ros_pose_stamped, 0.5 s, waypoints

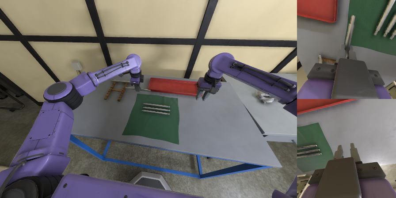R 552 -233 112, 0 0 -100, -2 -100 0, 26. L 628 154 64, 10 0 -100, -100 2 -10, 13. Base. Head 8 48. Camera 129 11 529, 66 9 -74, 14 -99 0
right_pose: {position: {x: 0.5518, y: -0.2332, z: 0.1116}, orientation: {x: -1.000, y: 0.009, z: 0.001, w: 0.001}}
right_gripper: {position: 0.0260}
left_pose: {position: {x: 0.6284, y: 0.1541, z: 0.0638}, orientation: {x: -0.700, y: 0.712, z: -0.035, w: 0.034}}
left_gripper: {position: 0.0133}
base: {forward: 0.0000, left: 0.0000, turn_left: 0.000}
head: {pan: 0.138, tilt: 0.837}

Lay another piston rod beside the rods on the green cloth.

right_pose: {position: {x: 0.5517, y: -0.2327, z: 0.1114}, orientation: {x: -1.000, y: 0.009, z: 0.001, w: 0.001}}
left_pose: {position: {x: 0.5728, y: 0.0261, z: 0.0531}, orientation: {x: -0.700, y: 0.713, z: -0.027, w: 0.029}}
left_gripper: {position: 0.0063}
base: {forward: 0.0000, left: 0.0000, turn_left: 0.001}
head: {pan: 0.138, tilt: 0.836}
